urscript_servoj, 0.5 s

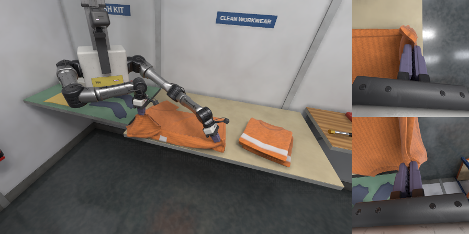R joints 87 -4 -83 82 85 -97 33, 466 145 987, 1 0 -100, 79 -61 1, 4. L joints 62 33 -37 45 25 -68 41, 744 518 888, 46 37 -81, 64 -77 0, 2. Torso joints 283. Base. Camera 1324 -33 1555, -74 35 -57, 40 92 5
servoj([1.5142, -0.0751, -1.4459, 1.4337, 1.4907, -1.6917, 0.5836]) # right
rq_move(245) # right
servoj([1.0889, 0.5703, -0.6440, 0.7775, 0.4295, -1.1891, 0.7142]) # left
rq_move(249) # left
set_torso([0.283])
set_base([0.000, 0.000, 0.0000])

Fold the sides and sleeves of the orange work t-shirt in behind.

servoj([1.4827, -0.1590, -1.4639, 1.4658, 1.4691, -1.6776, 0.6593]) # right
rq_move(239) # right
servoj([1.0687, 0.5955, -0.6253, 0.8059, 0.4408, -1.2449, 0.7458]) # left
rq_move(255) # left
set_base([0.000, 0.000, -0.0002])
